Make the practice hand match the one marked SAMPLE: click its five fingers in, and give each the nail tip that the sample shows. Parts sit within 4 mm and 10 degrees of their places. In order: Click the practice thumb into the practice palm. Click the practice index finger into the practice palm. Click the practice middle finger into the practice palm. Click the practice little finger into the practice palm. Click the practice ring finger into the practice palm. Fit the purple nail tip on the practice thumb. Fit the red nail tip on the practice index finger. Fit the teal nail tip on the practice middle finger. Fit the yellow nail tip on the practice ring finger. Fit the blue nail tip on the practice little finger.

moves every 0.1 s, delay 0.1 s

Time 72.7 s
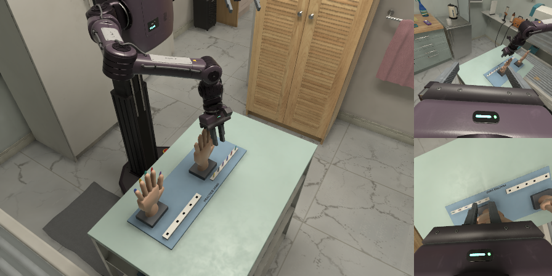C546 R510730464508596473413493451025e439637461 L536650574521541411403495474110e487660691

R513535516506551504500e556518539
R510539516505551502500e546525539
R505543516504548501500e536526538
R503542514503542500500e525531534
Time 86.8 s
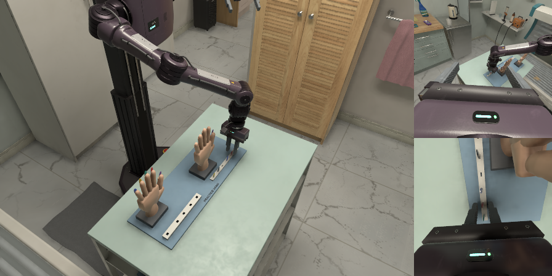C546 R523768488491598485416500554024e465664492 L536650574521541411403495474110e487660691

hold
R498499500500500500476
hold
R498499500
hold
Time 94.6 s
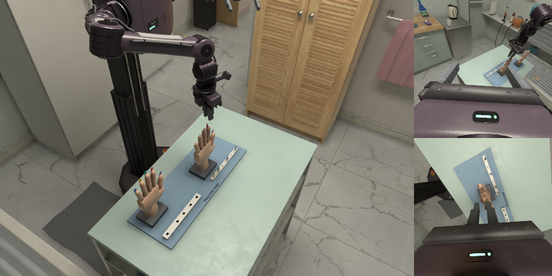C546 R499710480506600504554500416020e426618459 L536650574521541411403495475110e488660691

R514515505500549501500
R517520507500550502500
R520526509500550502500
R522529512500550501500
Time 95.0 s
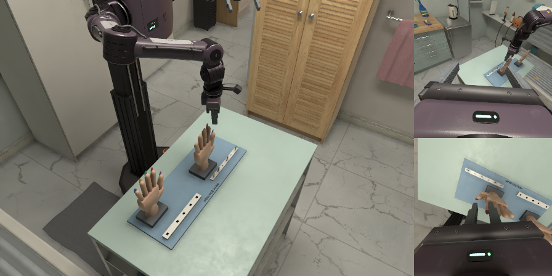C546 R507720483505600499472500404024e438626461 L536650574521541411403495474110e488660691

R522531513501549501500e534524517
R521532513501549501500e532526519
R520534513501550500500e528530519
R518535513501550500500e525533520
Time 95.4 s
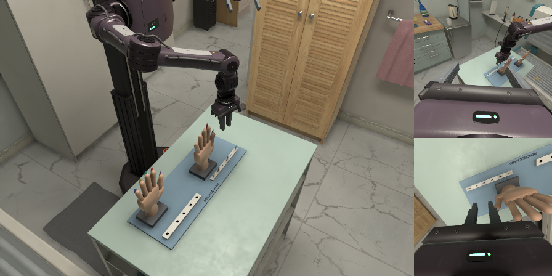C546 R517732488501600498419500441024e449634467 L536650574521541411403495474110e488660691

R517535512501550500500e522532522
R515535512501549500500
R514533510500547499500
R511531509501544499500
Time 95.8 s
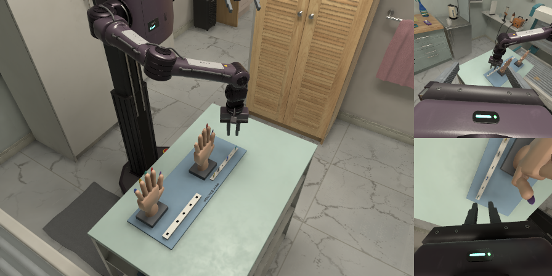C546 R525750494499600499402500521024e460652478 L536650574521541411403495474110e487660691

R507523507501534499500
R504515504500521499500
R501507501500510499500
hold
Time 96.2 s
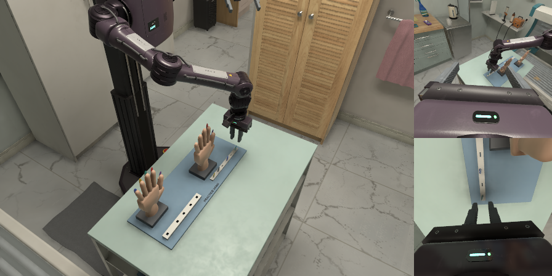C546 R528758496500600500416500555024e462659483 L536650574521541411403495474110e487660691

hold
hold
R499505500
R499513500
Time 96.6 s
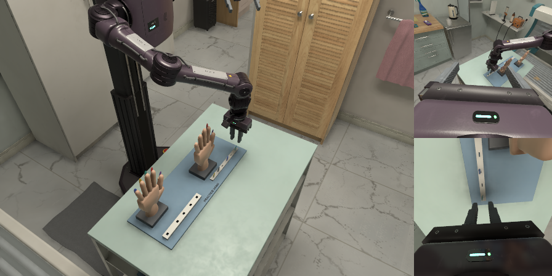C546 R528759496500600500416500555024e462659483 L536650574521541411403495474110e487660691

R498519500
R498522500
R498518500
R499511501
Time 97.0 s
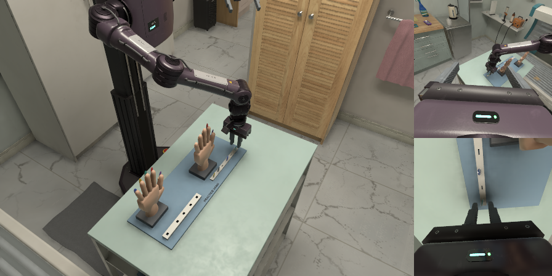C546 R528768496500600500416500555024e463664488 L536650574521541411403495474110e487660691

R498505500
R498501500
hold
R498499500500500500476
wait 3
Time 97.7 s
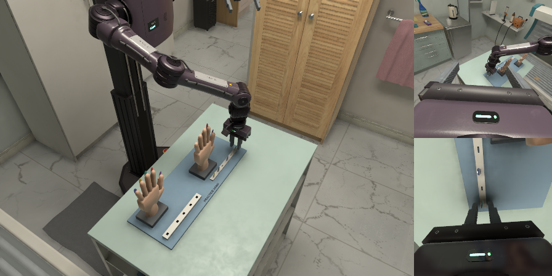C546 R528769496500600500416500554024e463665488 L536650574521541411403495474110e487660691

hold
hold
hold
hold
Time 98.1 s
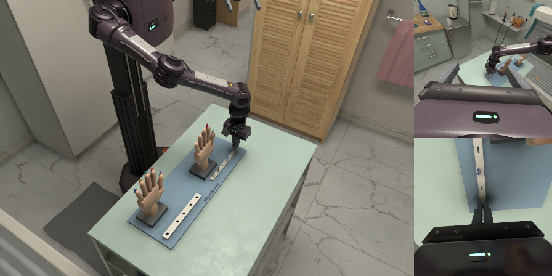C546 R528769496500600500416500554002e463665488 L536650574521541411403495474110e487660691

R498492499
R498485499
R499481500
R499482500
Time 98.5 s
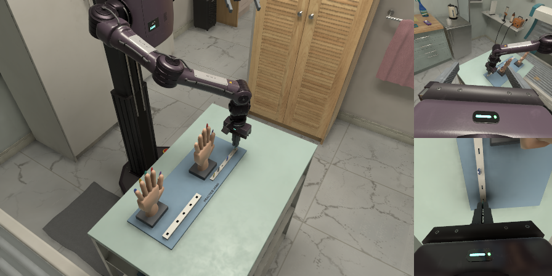C546 R528764496500600500416500554002e462662486 L536650574521541411403495475110e487660691

R498487500
R497493500
R498497500
hold
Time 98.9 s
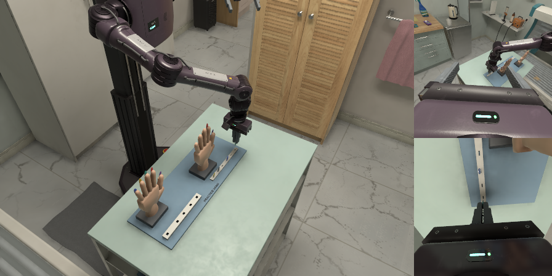C546 R528761496500600500416500554002e462660484 L536650574521541411403495475110e487660691

hold
hold
R495491499500493500500
R492481497500484500500
R488467493500472500500e492474481
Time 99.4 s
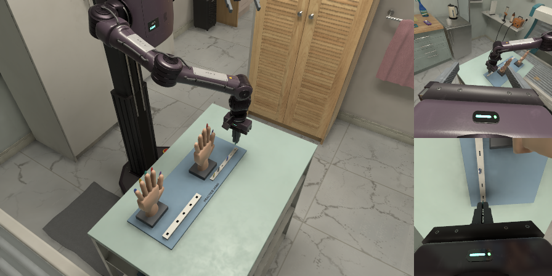C546 R528758496500600500412500548002e461658481 L536650574521541411403495474110e487660691

R484457490501462500500e489465477
R482452489501456500500
R481453489500453500500e486457482
R480457488499452500500e486456486
